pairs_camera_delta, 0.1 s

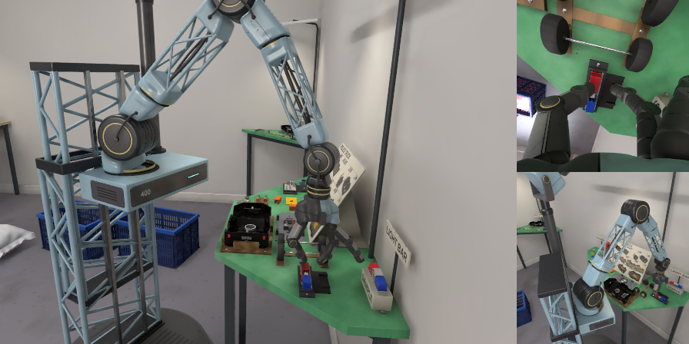R 148 234 965, -5 97 25, 99 3 11, 26, tips 0 -26 175, 30 124 157, 0 23 178, -30 123 158. Camera 545, 2 -96 -28

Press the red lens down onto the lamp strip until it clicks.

position x=+9 y=+1 z=+2 rotation rx=+1.0 ry=-5.4 rz=+0.5 grip=+1 thumb thumb_x=+0 thumb_y=+0 thumb_z=+0 index index_x=+0 index_y=+0 index_z=+0 middle middle_x=+0 middle_y=+0 middle_z=+1 ring ring_x=+0 ring_y=+1 ring_z=-1
